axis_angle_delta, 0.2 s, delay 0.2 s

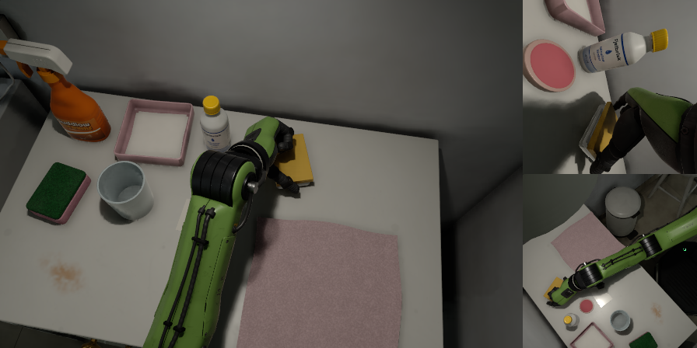R 729 -383 29, 20 -60 -77, 95 31 1, 72, tips 15 -12 123, 15 106 123, 6 43 74, -10 40 66. Camera 363 -402 677, 45 8 -89, 17 -99 -1

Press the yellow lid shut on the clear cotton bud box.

position: -0.5 0.3 1.6; rotation: 0.74 -0.13 -0.66 1.8; gripper: 7.2; thumb: 0.0 0.0 0.0; index: 0.0 0.1 0.0; middle: 0.0 0.0 -0.1; ring: 0.0 0.0 0.0
